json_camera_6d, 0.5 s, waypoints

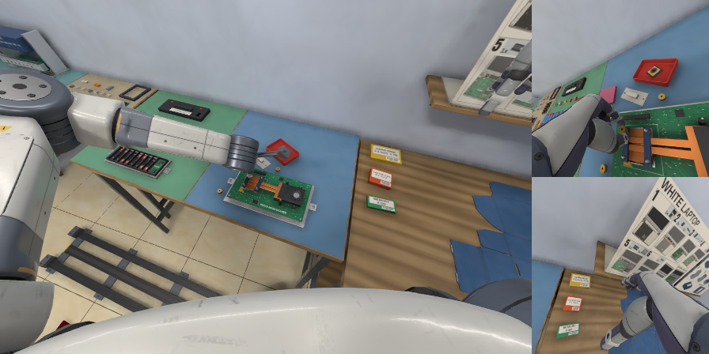R 416 -147 350, 0 59 81, 73 -55 40, 96, tips 15 -12 123, 21 106 124, 4 106 125, -13 107 122, -28 104 102. L -54 -18 635, -1 59 81, 13 80 -59, 3, tips 16 -34 124, 16 -59 125, 7 -44 67, -10 -41 59, -21 -40 54. Base. Head -5 54. Camera 563, 0 -59 -81
{"right": {"position": [0.416, -0.147, 0.350], "rotation": [-0.685, -0.590, 0.427, 0.728, -0.553, 0.405], "gripper": 0.096, "thumb": [0.015, -0.012, 0.123], "index": [0.021, 0.106, 0.124], "middle": [0.004, 0.106, 0.125], "ring": [-0.013, 0.107, 0.122], "little": [-0.028, 0.104, 0.102]}, "left": {"position": [-0.054, -0.018, 0.635], "rotation": [0.991, -0.099, 0.087, 0.131, 0.799, -0.587], "gripper": 0.003, "thumb": [0.016, -0.034, 0.124], "index": [0.016, -0.059, 0.125], "middle": [0.007, -0.044, 0.067], "ring": [-0.010, -0.041, 0.059], "little": [-0.021, -0.040, 0.054]}, "base": [0.000, 0.000, 0.000], "head": [-0.089, 0.941]}

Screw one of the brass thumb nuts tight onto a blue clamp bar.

{"right": {"position": [0.416, -0.147, 0.350], "rotation": [-0.685, -0.590, 0.428, 0.729, -0.553, 0.404], "gripper": 0.096, "thumb": [0.015, -0.012, 0.123], "index": [0.021, 0.106, 0.124], "middle": [0.004, 0.106, 0.125], "ring": [-0.013, 0.107, 0.122], "little": [-0.028, 0.104, 0.102]}, "left": {"position": [-0.055, -0.017, 0.634], "rotation": [0.648, 0.615, -0.449, -0.761, 0.519, -0.388], "gripper": 0.000, "thumb": [0.016, -0.045, 0.121], "index": [0.018, -0.049, 0.122], "middle": [0.007, -0.045, 0.063], "ring": [-0.010, -0.042, 0.056], "little": [-0.021, -0.041, 0.052]}, "base": [0.000, 0.000, 0.000], "head": [-0.089, 0.941]}
